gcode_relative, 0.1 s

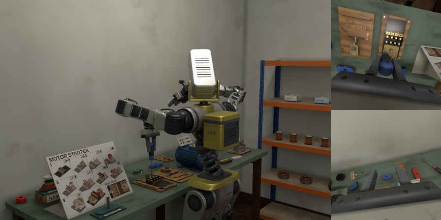R 484 -291 425, 78 0 -62, 0 -100 0, 50. L 412 -11 195, -11 0 -99, 6 100 0, 32. Base. Camera -971 1449 717, 65 -75 -14, -75 -66 0

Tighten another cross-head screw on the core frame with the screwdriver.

T2 G91 G1 X0.7 Y0.2 Z0.0 A0.1 B0.0 C12.3 S22.7
